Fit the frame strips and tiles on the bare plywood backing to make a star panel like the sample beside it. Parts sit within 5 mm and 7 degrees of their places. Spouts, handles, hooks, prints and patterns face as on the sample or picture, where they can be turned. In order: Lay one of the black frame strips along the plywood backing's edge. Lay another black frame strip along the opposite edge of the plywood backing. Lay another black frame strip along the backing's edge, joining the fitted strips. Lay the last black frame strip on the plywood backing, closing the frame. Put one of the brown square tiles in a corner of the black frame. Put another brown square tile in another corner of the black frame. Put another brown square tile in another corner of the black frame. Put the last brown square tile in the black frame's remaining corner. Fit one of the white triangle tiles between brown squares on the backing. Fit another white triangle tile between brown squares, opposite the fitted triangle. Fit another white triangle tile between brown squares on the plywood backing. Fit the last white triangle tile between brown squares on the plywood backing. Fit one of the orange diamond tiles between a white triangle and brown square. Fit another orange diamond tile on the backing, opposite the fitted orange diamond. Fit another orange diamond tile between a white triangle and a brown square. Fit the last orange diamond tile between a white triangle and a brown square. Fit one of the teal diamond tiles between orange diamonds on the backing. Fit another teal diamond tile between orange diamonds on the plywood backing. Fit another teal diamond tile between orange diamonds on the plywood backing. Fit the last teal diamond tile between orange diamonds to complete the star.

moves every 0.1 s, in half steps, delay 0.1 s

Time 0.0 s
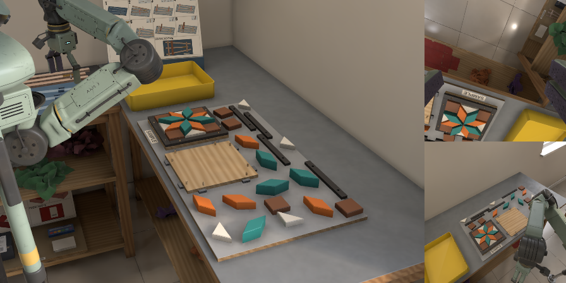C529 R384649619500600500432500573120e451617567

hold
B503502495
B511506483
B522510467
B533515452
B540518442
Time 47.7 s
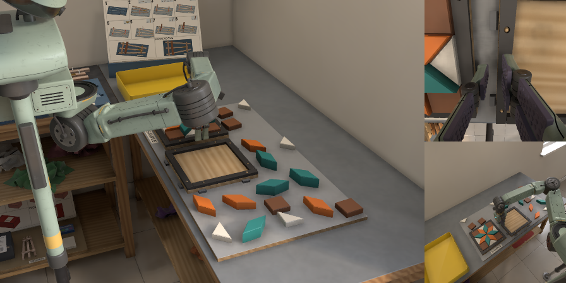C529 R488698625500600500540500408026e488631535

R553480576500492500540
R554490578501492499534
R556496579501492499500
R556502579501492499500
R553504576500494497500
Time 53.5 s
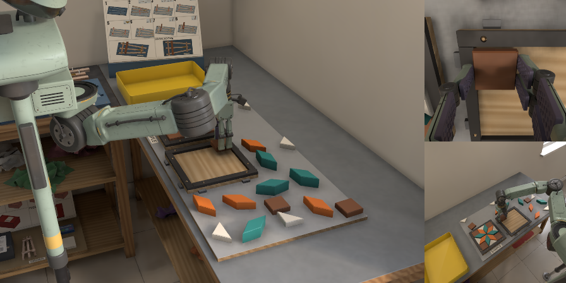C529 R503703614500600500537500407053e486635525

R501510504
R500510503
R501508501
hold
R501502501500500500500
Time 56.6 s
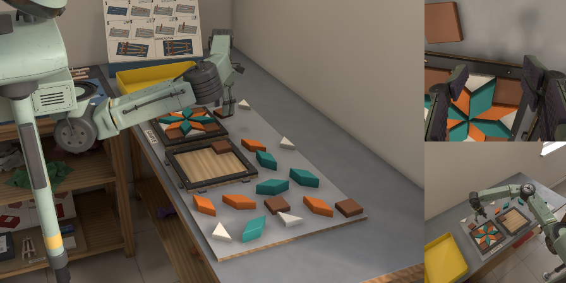C529 R504695663499600499551500414068e491635571

R504518591501492499500
R503524578501494499500
R504522558501494499500
R503514533
R502506514
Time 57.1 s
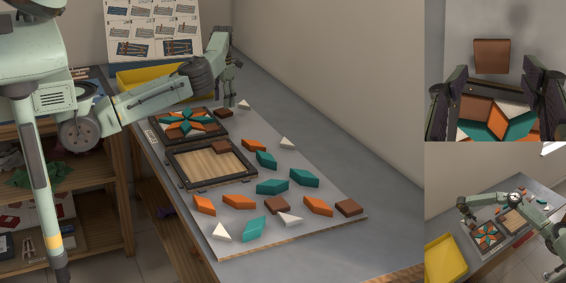C529 R505699683499600499557500418069e485640595

hold
hold
hold
R501508499
R501516499
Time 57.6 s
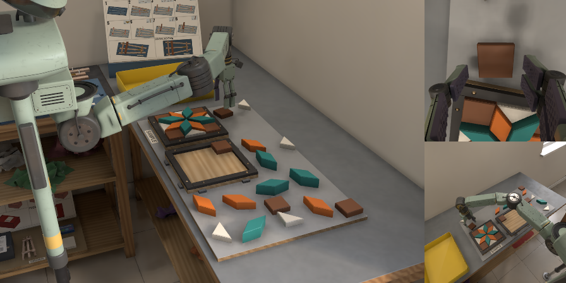C529 R505700684500600500557500418069e484641596

R501526499
R500528500
R500526500
R500520500500500500490
R500514500
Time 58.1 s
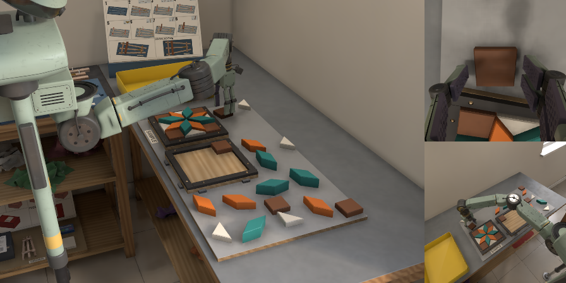C529 R505706684500600500557500418068e485644596

R500510500
hold
hold
R500498500500500500487
hold
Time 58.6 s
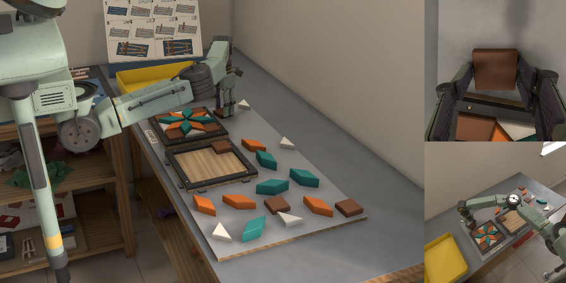C529 R505708684500600500557500418058e485645596

R500500500
hold
hold
hold
hold
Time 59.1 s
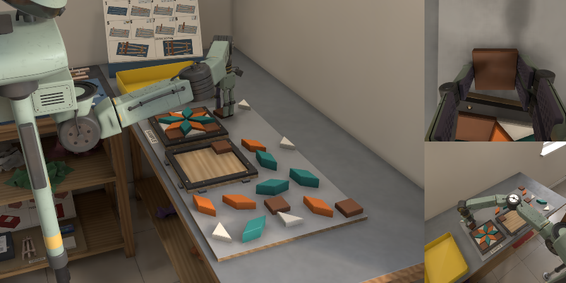C529 R505708684500600500557500418053e485645596

hold
R500490500
R500476497
R495458486
R487446471500502500500
R480442448500504500500
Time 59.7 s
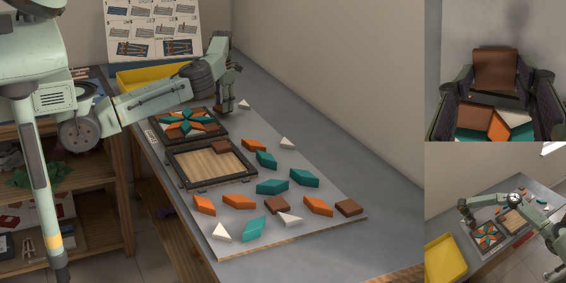C529 R504702682500600500557500418053e485642595

R471452426500506500500
R466466415500508500500
R463480409499508501500
R462492408497508503500
R463498409499506501500
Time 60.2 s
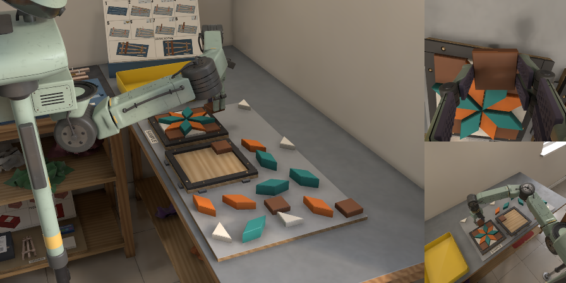C529 R495692659501600500551500414053e490631568

R462500408500506503500e503494408
R461500406500508503500
R462500408499508501500
R463500409499508501500
R462502408497508503500e489512413
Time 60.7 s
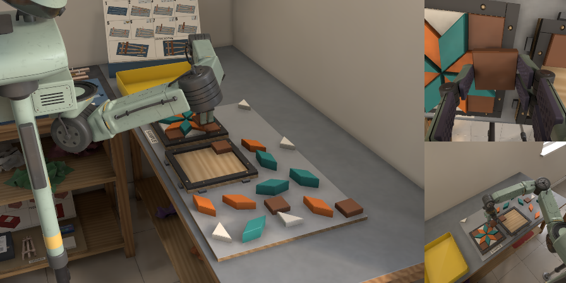C529 R486692636501600501546500411053e489629548

R463504409497506503500e492534413
R465514410499506501500e484530414
R463524409499508501500
R466532418500508503500
R471536429500506503500
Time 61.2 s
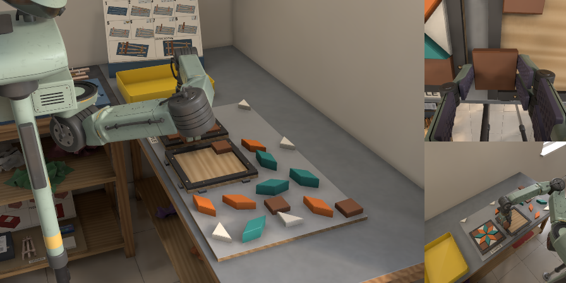C529 R476695611501600500539500408053e485633524

R480530451
R487518471500502500500
R494508487
R499502496
hold
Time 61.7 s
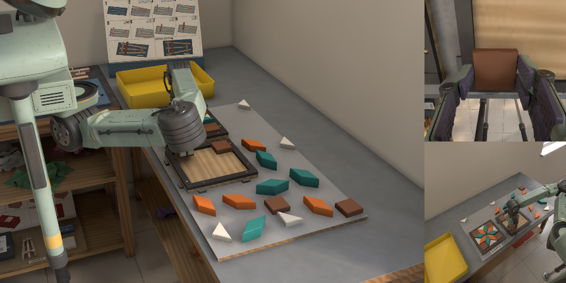C529 R472701602500600500537500407053e480636512

hold
hold
R500504500
R500508500
R500512500
R500512500
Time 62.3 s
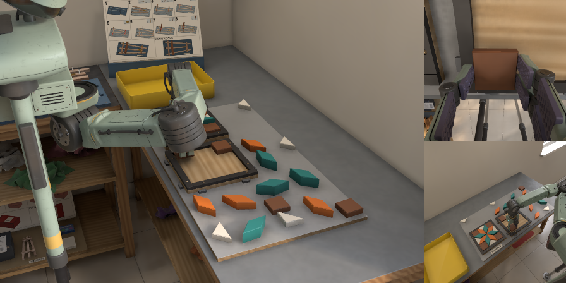C529 R473702602500600500537500407053e480637512

R500512500
R499510501
R497508503
R497508503
hold
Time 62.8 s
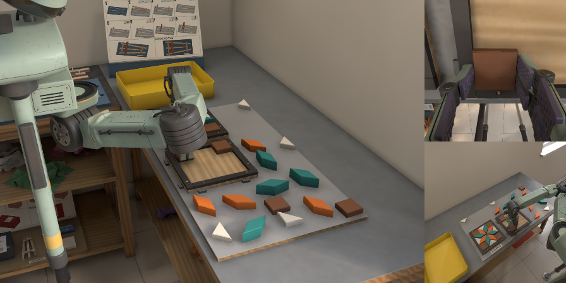C529 R472705602500600500537500407053e480638512

hold
R500500500
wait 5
R500500500500500500510
R501500499500500500509
hold
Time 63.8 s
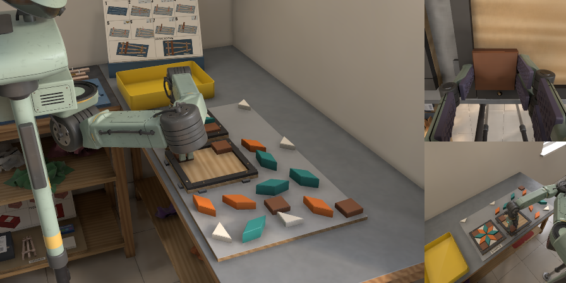C529 R472705602500600500537500407055e480638512

R500500500
hold
hold
hold
R500492500
R500480500500500500506
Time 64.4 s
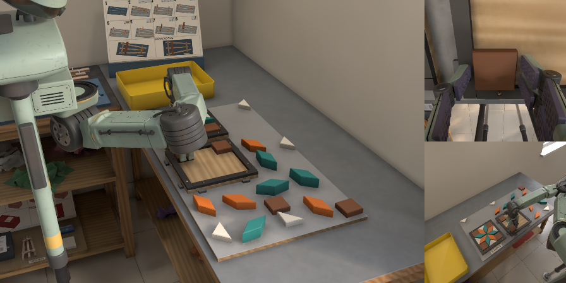C529 R472705602500600500537500407063e480638512

R503468497
R510460493500504500500
R531466480499514501500
R553474466499522501500
R575484451500530500500
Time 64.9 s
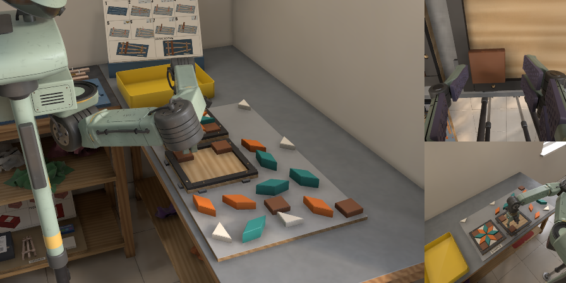C529 R478696598499600500529500404069e476634508

R588494442499536499500
R589500441499536499500
R591500439499536499500
R592500438500538500500
R594500439500538500500e488508484
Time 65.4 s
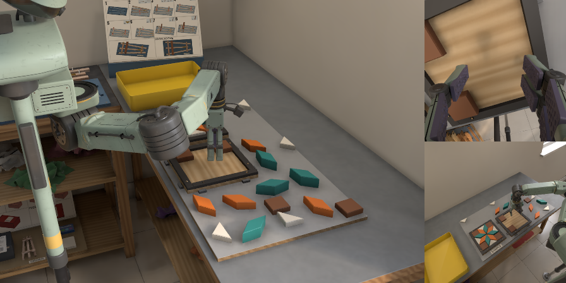C529 R500695584499600500498500400069e470635500

R592500441499538499500e495508491
R594500439499538499500e497506494
R591500439500538497500e500502500
R592500441500538497500e505502506
R592500441499536499500e514506512
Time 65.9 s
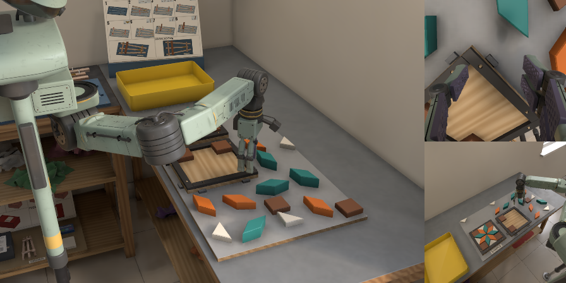C529 R525695567499600500463500407069e469637497

R594500439499538499500
R592502441499538499500
R593500442497538497500
R592500444497536497500
R595500441500538497500
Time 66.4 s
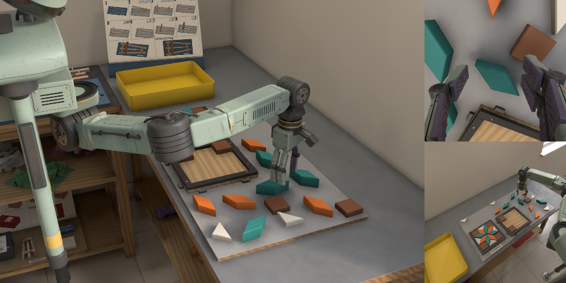C529 R550695551499600500434499425069e474638502

R592506441500538497500
R593510442499538499500
R583520449499534499500
R574526457497528497500
R553524469497520497500
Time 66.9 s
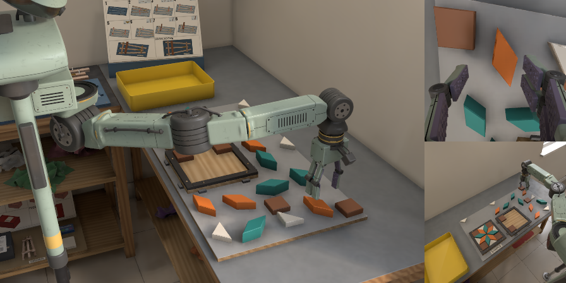C529 R574698536499600500413499451069e485643518

R533516483497512497500
R517506492
hold
R503500503
hold
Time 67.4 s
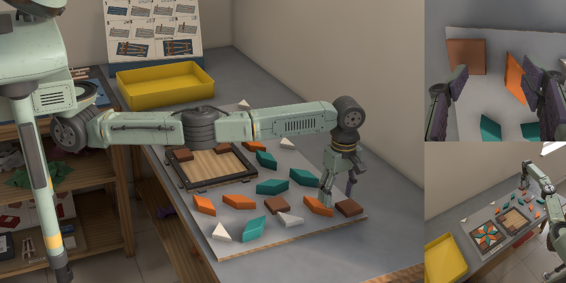C529 R580700532500600499409499458069e490647529

hold
R500500500
B504499500
B515498500
B526497500
B527496500
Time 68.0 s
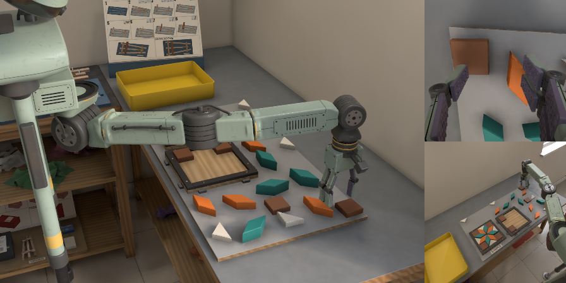C529 R582700533500600499409500458069e492647529

B517497500
hold
hold
hold
hold
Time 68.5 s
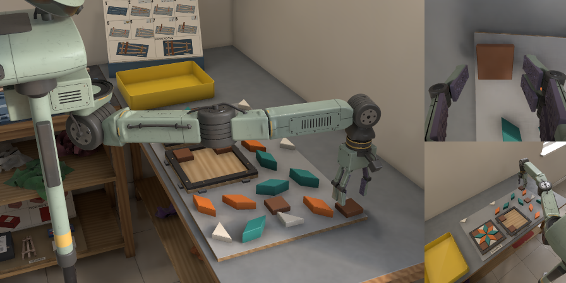C529 R590700535500600499409500458069e500647531

hold
hold
R500506500
R501516501
R500524500
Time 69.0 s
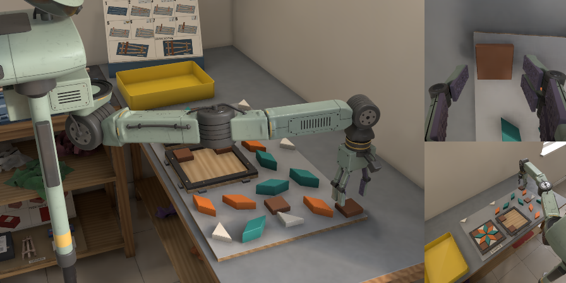C529 R590701535500600499409500458069e500647531

R500526500
R500522500503502500500
R500518500503502500490
R500512500500500500500
R500508500
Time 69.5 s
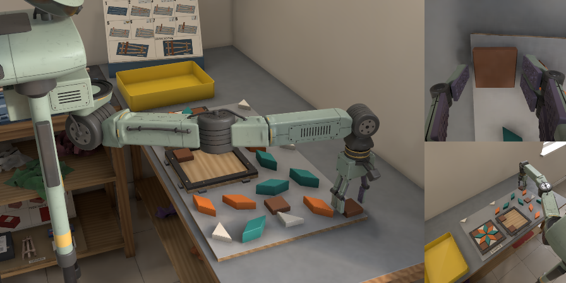C529 R590707535500600500409500459064e500650530

hold
hold
R500498500500500500487
hold
R500500500
